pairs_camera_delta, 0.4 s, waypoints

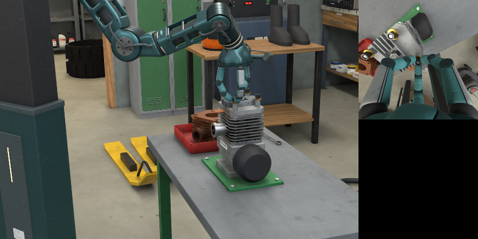R 161 -64 1559, 2 96 29, -72 22 -65, 13, tips 0 -15 151, 12 7 151, -13 7 152. Base. Camera 664, -3 -95 -30

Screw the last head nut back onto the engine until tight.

position x=+1 y=+0 z=+0 rotation rx=-0.7 ry=-32.0 rz=-10.3 grip=-1 thumb thumb_x=+0 thumb_y=+3 thumb_z=+2 index index_x=+1 index_y=+1 index_z=+1 middle middle_x=+2 middle_y=-1 middle_z=+0 | base forward=+0 left=+0 turn_left=+0.0
